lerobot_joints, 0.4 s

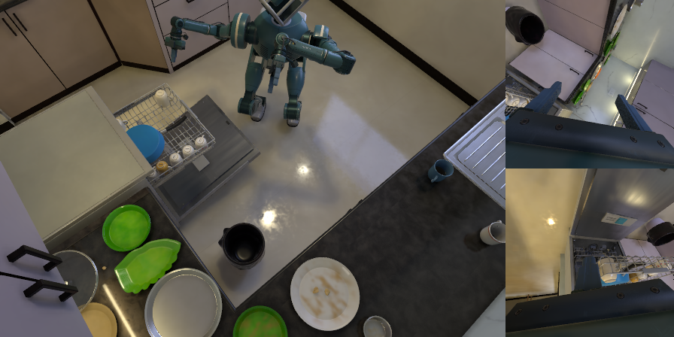R joints -42 27 89 115 79 -94 -30, 151 -607 672, 60 -10 -79, 17 98 1, 0. L joints 119 24 -78 110 52 -96 3, 502 45 1017, 94 1 -33, 32 23 92, 98. Torso joints 97. Base. Camera 1439 166 2158, -42 -9 -90, -22 98 0
{"right_j1.pos": -42.2, "right_j2.pos": 27.0, "right_j3.pos": 88.8, "right_j4.pos": 115.3, "right_j5.pos": 78.6, "right_j6.pos": -93.9, "right_j7.pos": -30.2, "right_grip.pos": 0, "left_j1.pos": 119.1, "left_j2.pos": 23.8, "left_j3.pos": -78.3, "left_j4.pos": 110.1, "left_j5.pos": 52.3, "left_j6.pos": -96.4, "left_j7.pos": 3.3, "left_grip.pos": 89, "t1.pos": 97.1, "forward.pos": 0.0, "left.pos": 0.0, "turn_left.pos": 0.0}

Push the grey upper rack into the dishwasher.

{"right_j1.pos": -42.2, "right_j2.pos": 27.1, "right_j3.pos": 88.8, "right_j4.pos": 115.3, "right_j5.pos": 78.6, "right_j6.pos": -93.9, "right_j7.pos": -30.2, "right_grip.pos": 0, "left_j1.pos": 119.1, "left_j2.pos": 23.8, "left_j3.pos": -78.3, "left_j4.pos": 110.1, "left_j5.pos": 52.3, "left_j6.pos": -96.4, "left_j7.pos": 3.3, "left_grip.pos": 89, "t1.pos": 97.1, "forward.pos": 38.8, "left.pos": 56.6, "turn_left.pos": -3.5}
